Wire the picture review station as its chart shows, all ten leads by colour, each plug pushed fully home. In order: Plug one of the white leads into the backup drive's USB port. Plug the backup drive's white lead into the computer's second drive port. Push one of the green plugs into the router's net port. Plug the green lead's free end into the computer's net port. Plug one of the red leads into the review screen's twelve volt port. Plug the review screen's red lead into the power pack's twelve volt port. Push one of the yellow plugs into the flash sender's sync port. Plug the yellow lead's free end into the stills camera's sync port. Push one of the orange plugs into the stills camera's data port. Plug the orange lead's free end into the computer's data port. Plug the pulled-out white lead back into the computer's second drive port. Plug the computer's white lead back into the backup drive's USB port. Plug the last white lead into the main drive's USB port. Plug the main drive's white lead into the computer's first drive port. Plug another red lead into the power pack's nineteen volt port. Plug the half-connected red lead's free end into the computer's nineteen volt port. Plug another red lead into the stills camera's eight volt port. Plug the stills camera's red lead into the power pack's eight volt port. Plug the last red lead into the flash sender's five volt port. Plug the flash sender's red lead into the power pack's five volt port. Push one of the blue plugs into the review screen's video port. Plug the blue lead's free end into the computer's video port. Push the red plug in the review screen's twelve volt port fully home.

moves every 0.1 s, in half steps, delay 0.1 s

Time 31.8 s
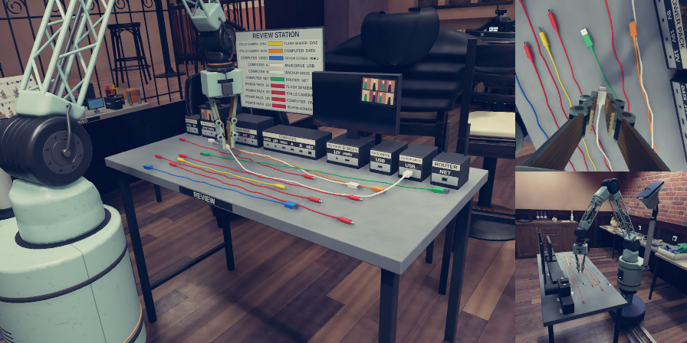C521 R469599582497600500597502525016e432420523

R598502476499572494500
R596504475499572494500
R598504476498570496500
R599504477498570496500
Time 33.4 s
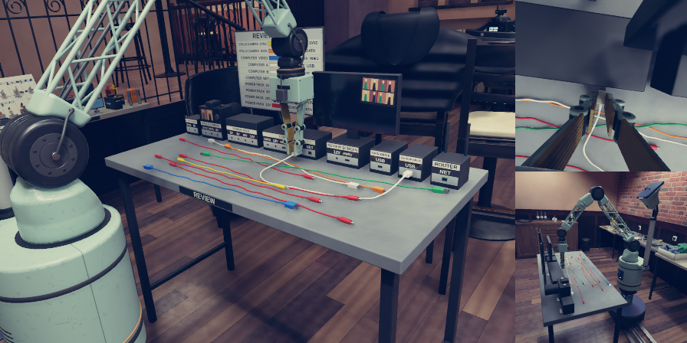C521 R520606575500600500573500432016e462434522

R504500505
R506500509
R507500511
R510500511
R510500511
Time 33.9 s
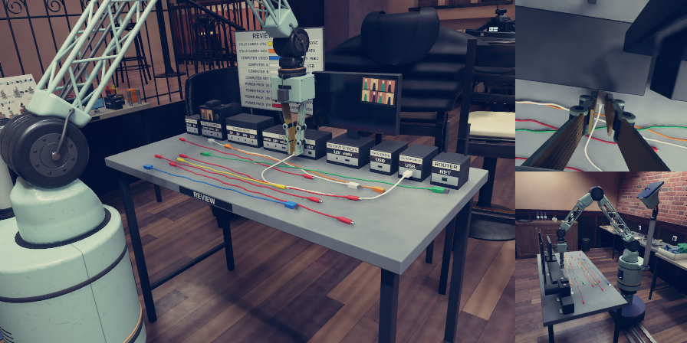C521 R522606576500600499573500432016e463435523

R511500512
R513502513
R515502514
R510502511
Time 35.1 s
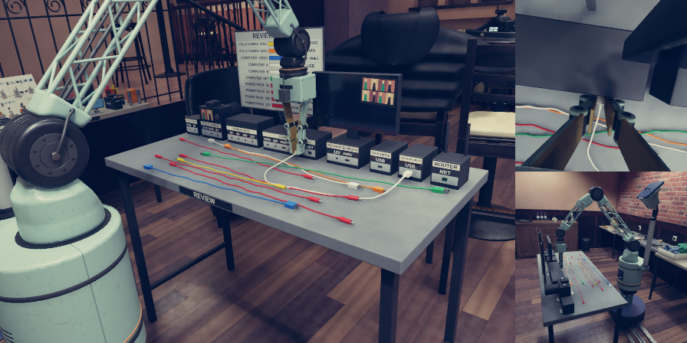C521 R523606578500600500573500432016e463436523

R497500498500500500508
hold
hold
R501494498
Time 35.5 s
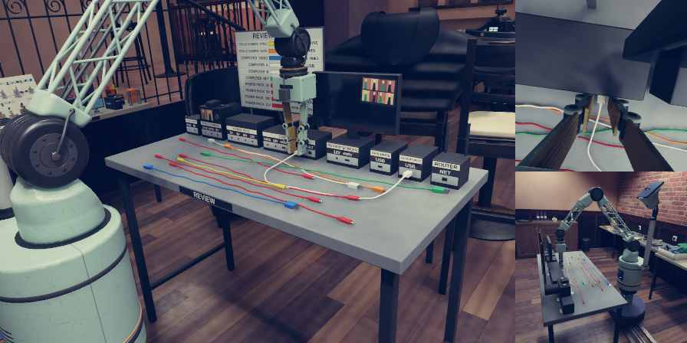C521 R523606578500600500573500432025e463435523

R499482497
R497470482
R494464456
R503472427500506500512
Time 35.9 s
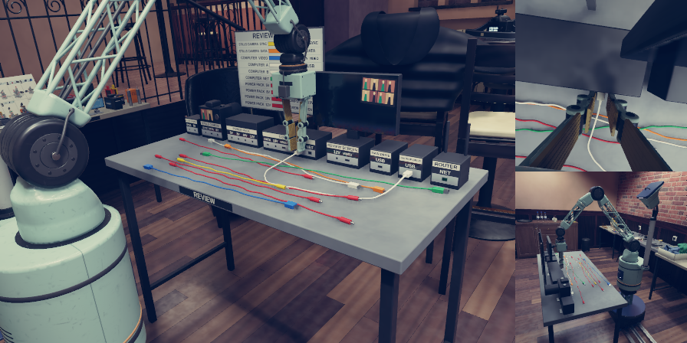C521 R522602575500600500573500432024e460431519

R526486405500516500500
R553498396499526502500
R574502405499536502500
R586502415499542502500
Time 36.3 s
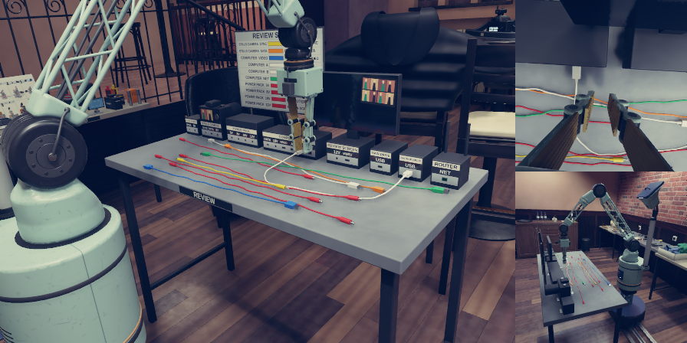C521 R530599555500600501563501422036e465428506

R592502416497544501500
R593502416496544500500
R592504416496544500500
R592504416497544498500
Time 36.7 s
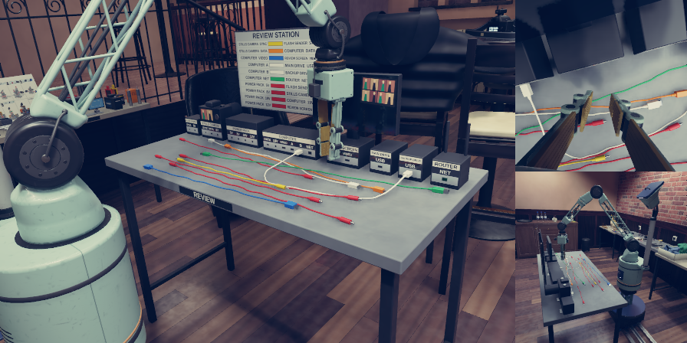C521 R549599537498600501534502406036e477432496

R591502415498544496500
R591502418498544496500
R591502418497544498500
R591502418497544498500
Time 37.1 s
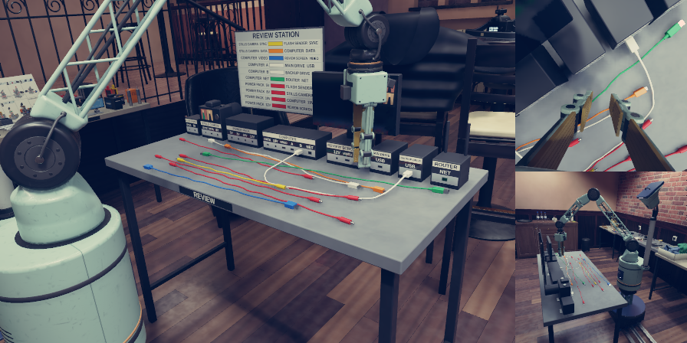C521 R569599518498600501501501400036e488438486

R592502416498544496500
R593502416498544496500
R591502418498544496500
R587504425496538495500
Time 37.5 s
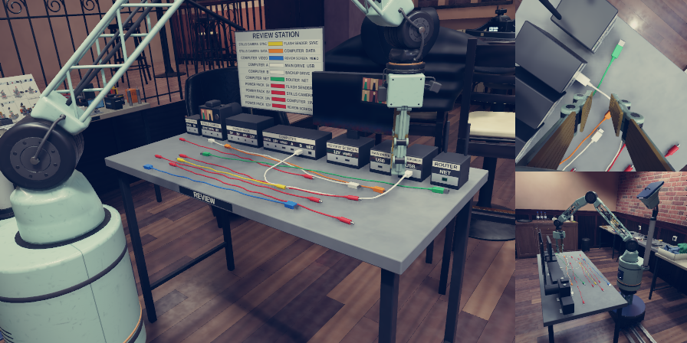C521 R589599500498600501468501405036e499446476

R581504435496530495500
R571502447498522496500
R559502462498514496500
R545502477498506496500
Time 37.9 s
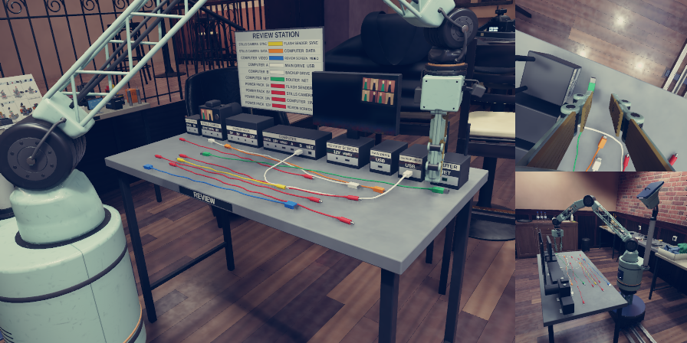C521 R605600487498600501448500414036e508455470

R531502489
R516500493
hold
hold
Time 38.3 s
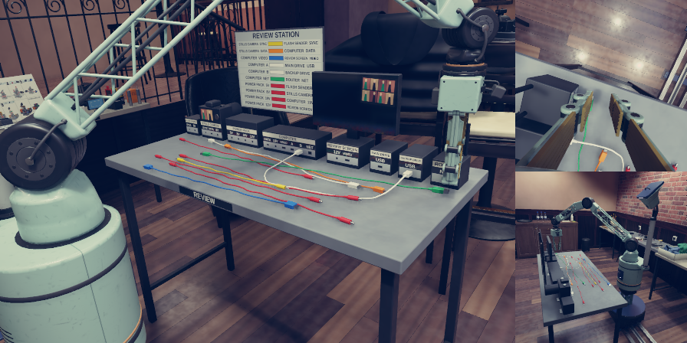C521 R611600484499600500447500415036e510457469

R500500500
hold
R498500503501500498486
R494502510504502498500
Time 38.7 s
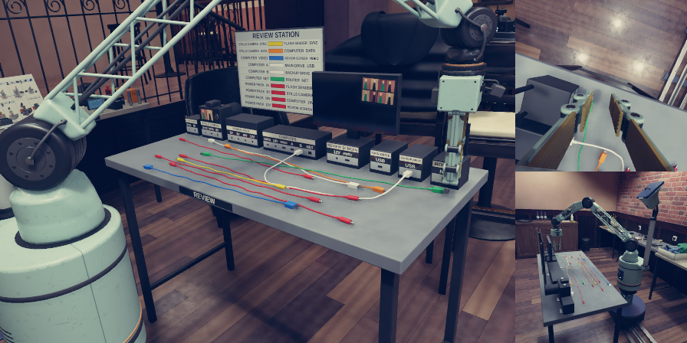C521 R611600484500600500447500415036e509456469

R487502520509502494500
R479504534515504491500
R477512537516504489500
R479528529514504492500
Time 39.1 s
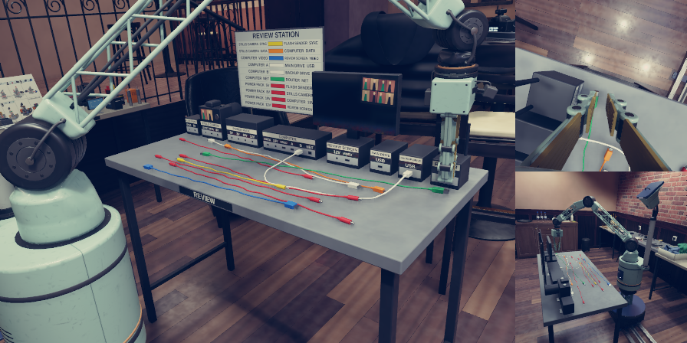C521 R607601490505600507446509417022e505451469

R487540520510502495500
R496540510
R500532504
R502522501
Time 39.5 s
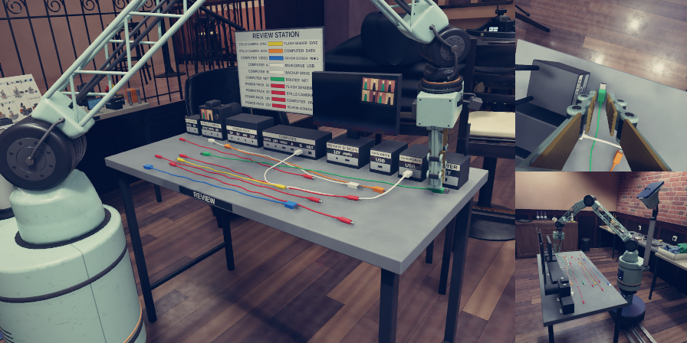C521 R605608494509599512445515418022e506453469

R502512501
hold
hold
R500500500500500500478
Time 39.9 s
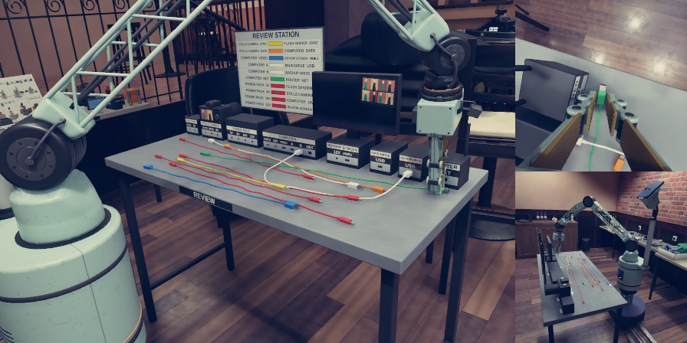C521 R605611494508599513445515418022e507454469

R500500500
hold
hold
hold
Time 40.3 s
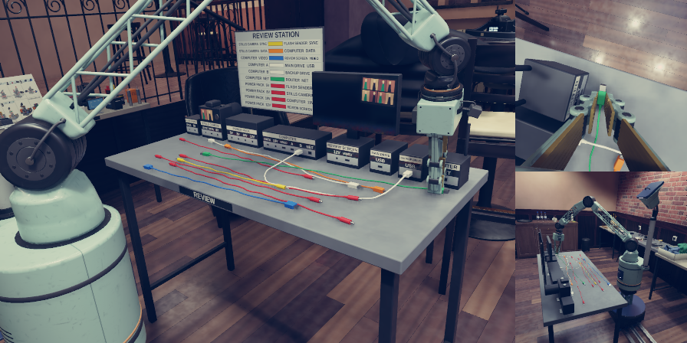C521 R605611494508599513445515418015e507454469

hold
R500500500496500502500
R498500499491500506500
R497500498486500510500
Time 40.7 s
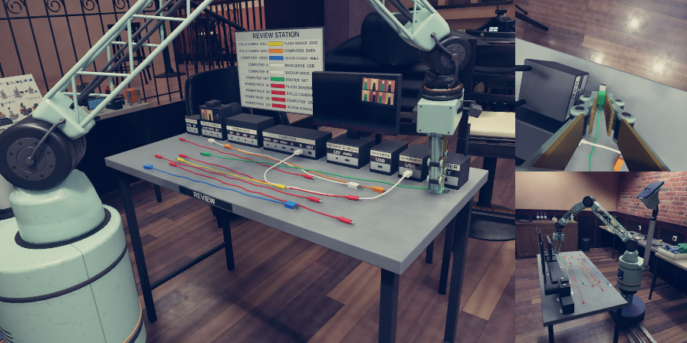C521 R605611494506599510445512417015e508455470

R497498498484500511500
R498500499485500509500
R498500499490500505514
R500500500494500501505
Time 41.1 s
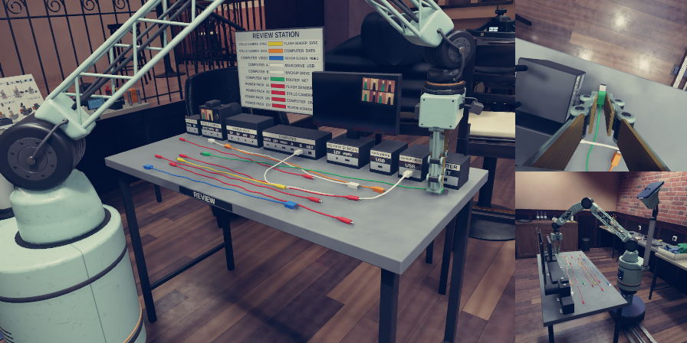C521 R605611493500600501444501417015e510458474

hold
hold
hold
R500502500
R500502500500500500480
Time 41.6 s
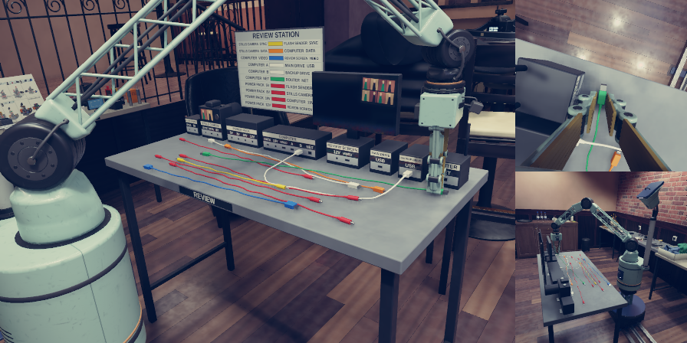C521 R605611493500600500444500417020e510458475

hold
hold
hold
hold
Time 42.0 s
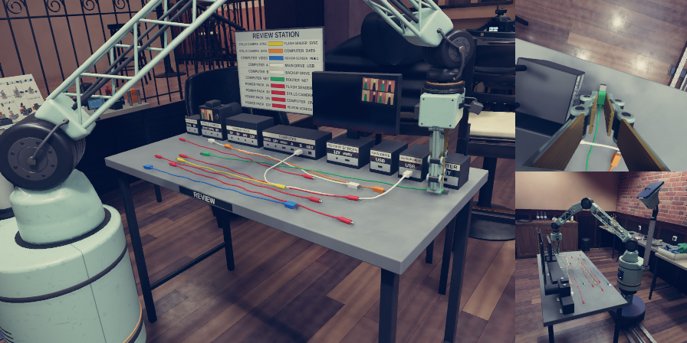C521 R605611493500600500444500417014e510458475

hold
R497488498
R494472494500498500500
R490448489500490500500
R488436485499478502500
R490454486499458502500
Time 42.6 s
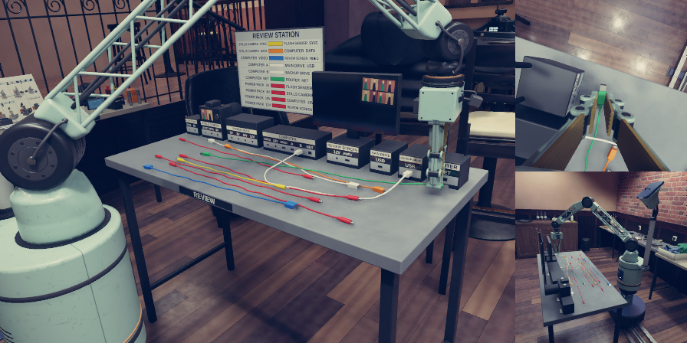C521 R603603492501600500449501414014e505452473

R495484490499440502500
R498502492498432503500
R498502492499430502500
R498502492500430500500
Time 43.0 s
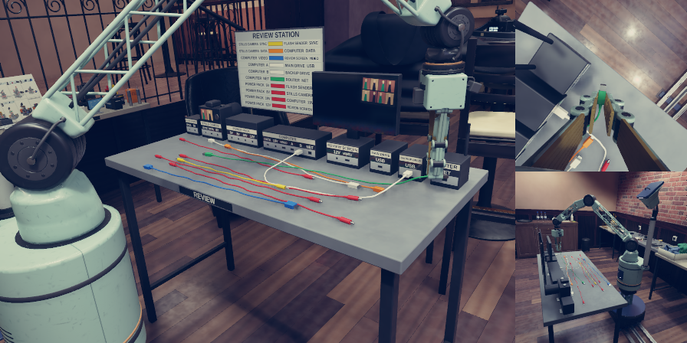C521 R602599489500600500492500400014e504451472

R498502492500432500500
R497500493500432500500
R499502494500432500500
R503506499500434500500
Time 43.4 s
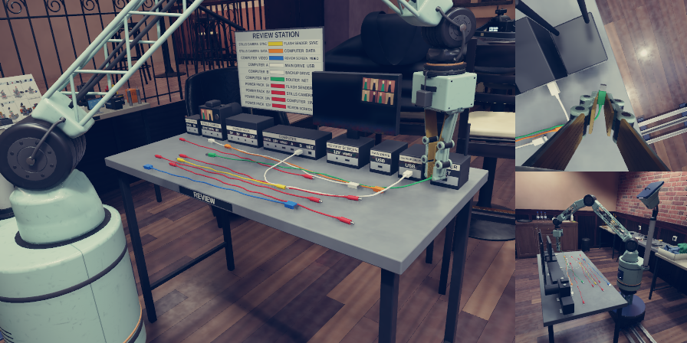C521 R602599488500600500544500410014e504450471

R510514506499442502500
R522524518499464502500
R528532527498486499500
R523528524499496497500
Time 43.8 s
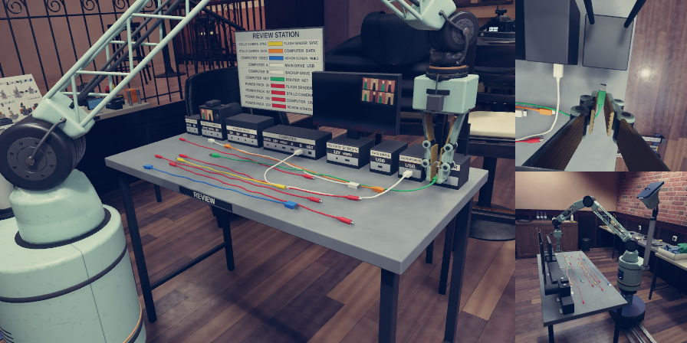C521 R605603490499600500572501431014e508456473

R515518514
R507506504
hold
hold
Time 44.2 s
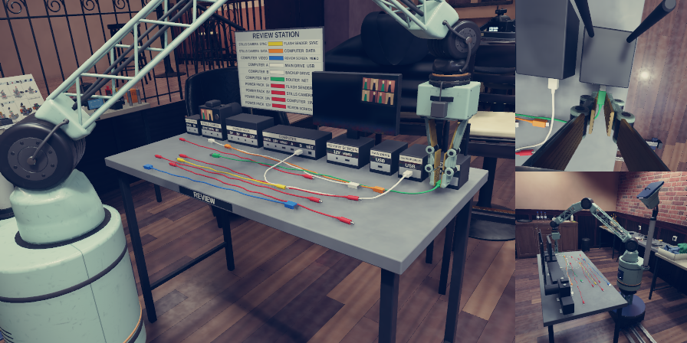C521 R608606493500600500573500431014e510458474

hold
R501500506500498500500
R505498510
R507500511
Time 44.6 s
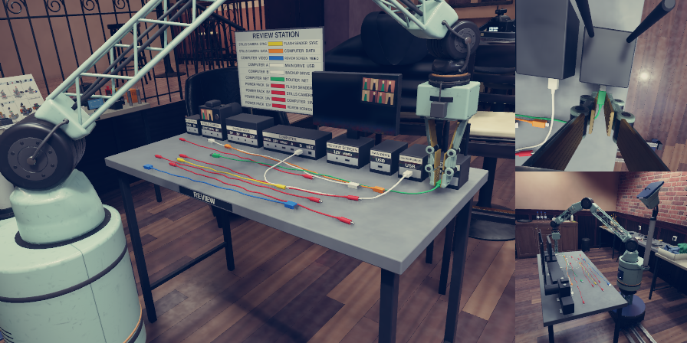C521 R608606494500600500573500432014e510458475

R508500510
R509500508
R509500508
R510500511
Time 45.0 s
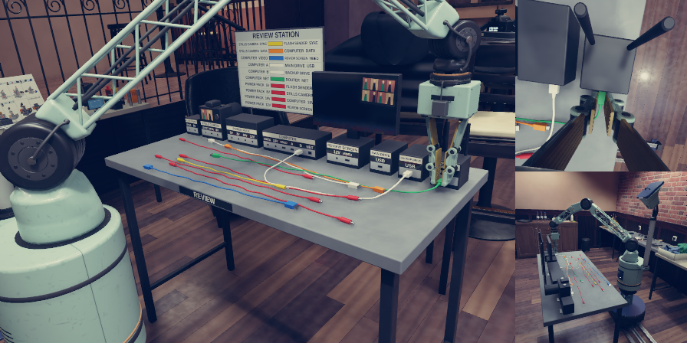C521 R609606495500600499573500432014e511460476

R510500511
R513500513
R513500513
R510500511
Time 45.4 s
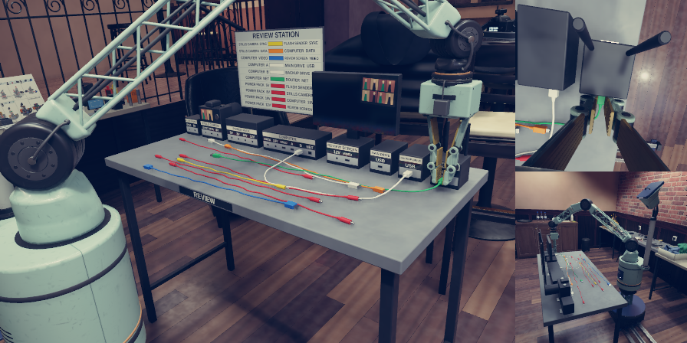C521 R611606497499600499573500432014e512462477

hold
R509500508
hold
hold
R503500502
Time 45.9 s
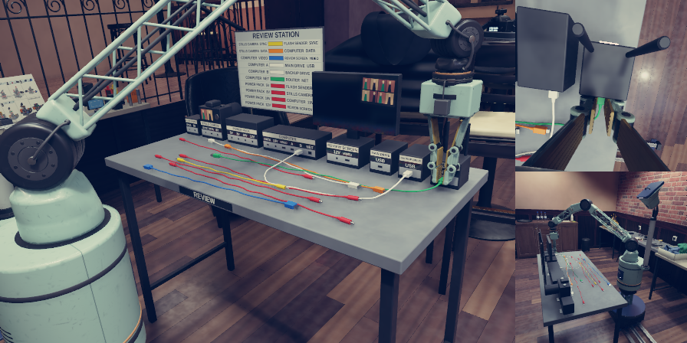C521 R611606497499600499573500432014e512462477

R498500496
hold
hold
R497498501501498503514
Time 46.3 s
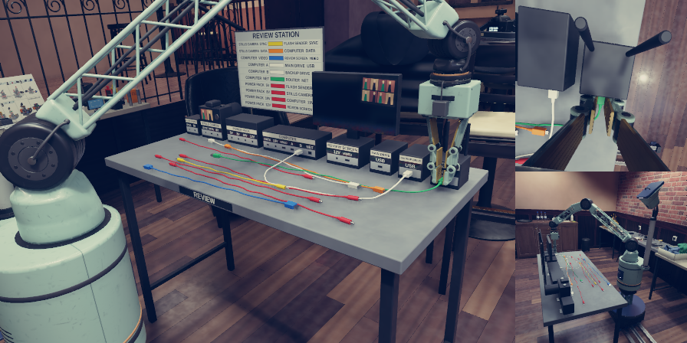C521 R610606497500600500573499432014e511461476

R498500499502498501508
hold
hold
R498496499
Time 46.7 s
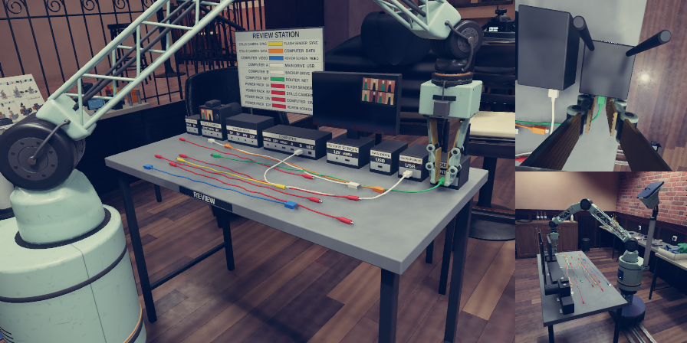C521 R610606496500600500574500432022e511461476

R498486499
R492474497
R468466494
R439466492500500500534
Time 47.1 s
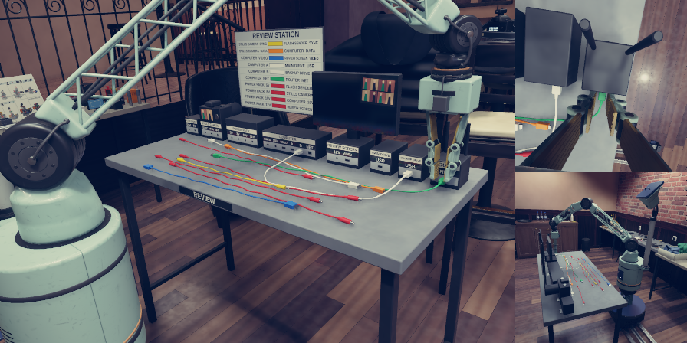C521 R607602495500600500574500432022e508456475

R410476508500492500500
R392490529499482502500
R390500551498474503500
R393498565498468503500
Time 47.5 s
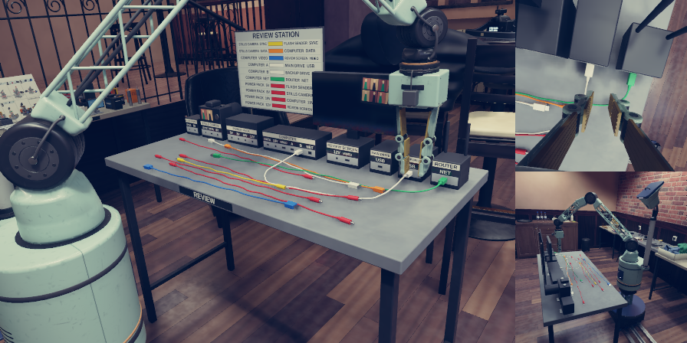C521 R586599501502600500581499442047e494442478

R397500575500466504500
R398500576500466504500
R399500574500464504500
R399500574500464504500
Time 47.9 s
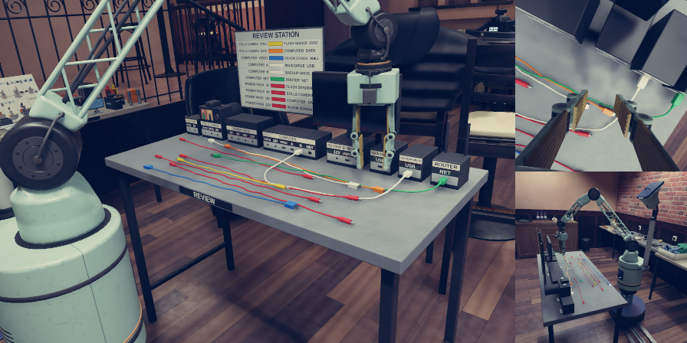C521 R564599517502600500594498465056e482433487

R399500574501466506500
R398502576501466506500
R399500574502466504500
R398500576502466504500
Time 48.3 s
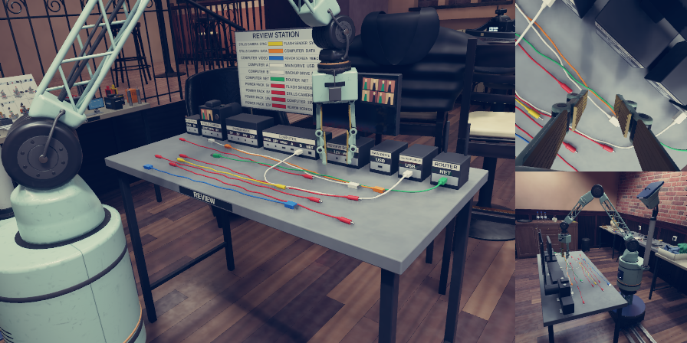C521 R542599533502600500599498490056e470427496

R399500574501466506500
R398502576501464506500
R398500576502464504500
R398500573502466504500
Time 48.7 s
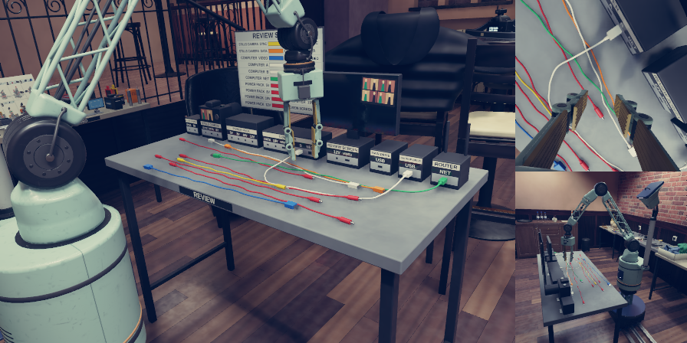C521 R519599549502600499599498516056e457423505

R399502574501466506500
R398500576501466506500
R398500576502466504500
R399500574502466504500
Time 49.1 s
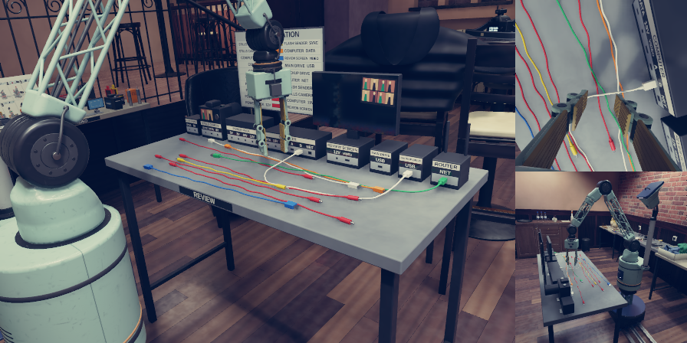C521 R497599565502600499591499541056e445421514

R401502575502466504500
R398502576501464506500
R397502575501464506500
R399502574502466504500
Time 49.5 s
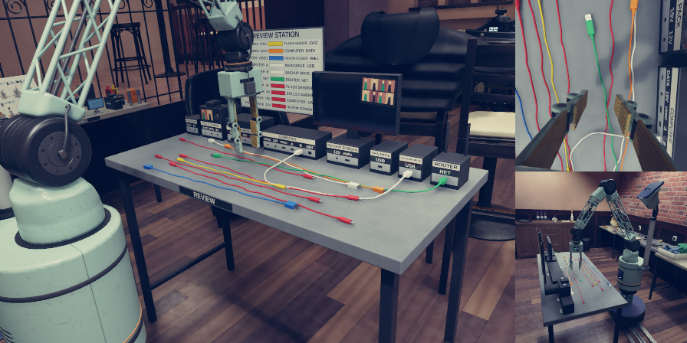C521 R476599580502600499577499563056e433420523

R407500569504470505500
R419500562503472507500
R435502551501476506500
R450502539502482504500
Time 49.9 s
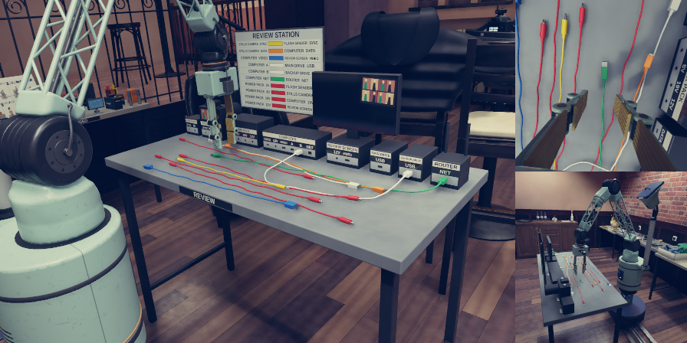C521 R458599593502600499562500578056e423421530

R467500526502488504500
R480500516502494504500
R492502509502498504500
hold
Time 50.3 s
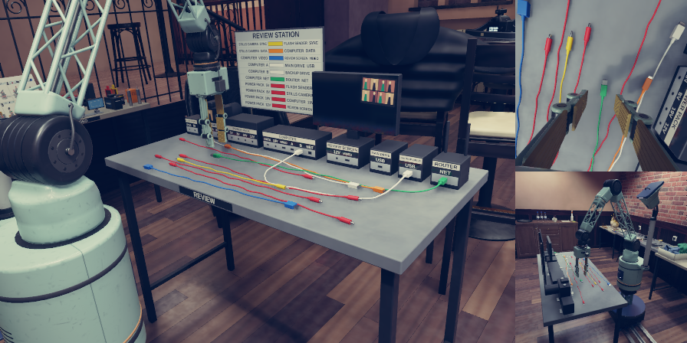C521 R452599597501600499558500582056e421421532

hold
R501514503502500501468
R501530506
R503544507
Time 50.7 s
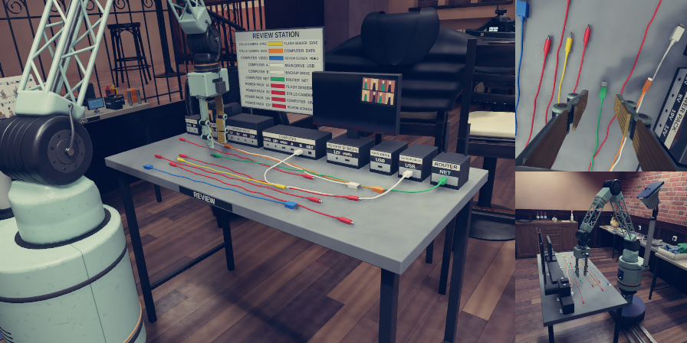C521 R453602598500600500558500582043e422423534

R501546506
R501538503
R501524503
R500510500
